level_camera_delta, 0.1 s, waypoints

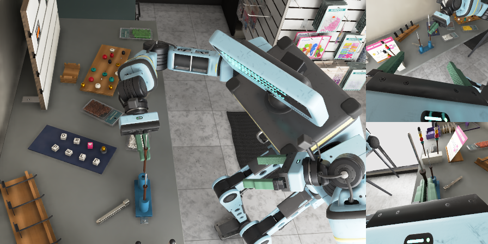R -12 888 702, 25 41 -88, -96 0 -27, 5. L 263 760 577, -82 50 29, 47 30 83, 110. Base. Camera 1832, 8 72 69, 99 -11 0

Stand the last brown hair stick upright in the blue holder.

R497503497500501500495 L500500500 B500500500
